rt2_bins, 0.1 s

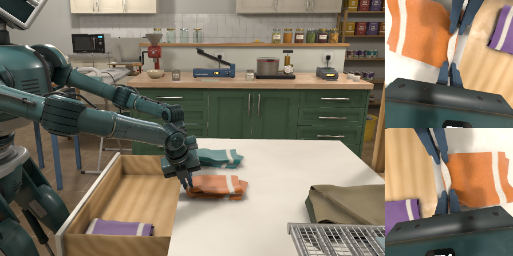R 602 -74 831, 19 42 -89, 97 7 24, 7. L 596 13 830, 26 -30 -92, -97 -5 -25, 7. Base. Camera 662 -1088 1312, -4 96 -28, 100 4 0

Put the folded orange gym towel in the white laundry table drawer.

0 128 129 132 129 130 128 239 128 129 131 127 132 128 245 128 128 128
